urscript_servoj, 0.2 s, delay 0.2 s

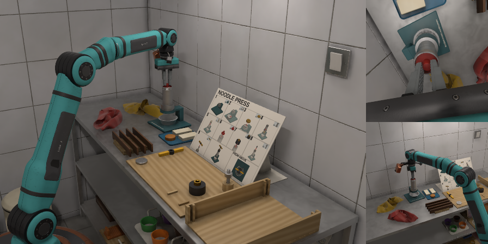R joints -34 22 68 0 89 -60, 743 457 230, 0 1 -100, -100 -7 0, 15. Camera 170 -1348 767, 32 87 -37, 94 -34 0
servoj([-0.5890, 0.3885, 1.1811, 0.0043, 1.5619, -1.0477])
rq_move(221)

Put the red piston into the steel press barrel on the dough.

servoj([-0.5913, 0.3913, 1.1897, -0.0012, 1.5589, -1.0454])
rq_move(254)
